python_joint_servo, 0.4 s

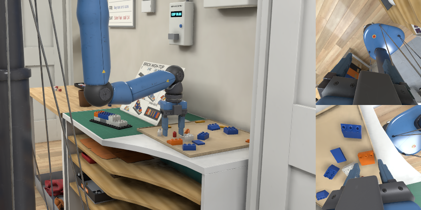R joints 29 -5 109 0 -104 106, 362 -372 52, 0 0 -100, -71 70 0, 55. L joints 10 -48 143 0 -100 -10, 134 225 100, -9 -1 -100, 0 -100 1, 94. Torso joints 697. Base. Camera -1000 -957 451, 88 42 -19, 43 -90 1
right.servo_j([0.506, -0.088, 1.895, 0.001, -1.808, 1.841])
right.gripper.move(0.055)
left.servo_j([0.171, -0.839, 2.499, 0.000, -1.747, -0.171])
left.gripper.move(0.094)
torso.move(0.697)
base.move(0.000, 0.000, 0.000)

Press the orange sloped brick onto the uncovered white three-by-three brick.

right.servo_j([0.513, -0.089, 1.849, 0.001, -1.761, 1.825])
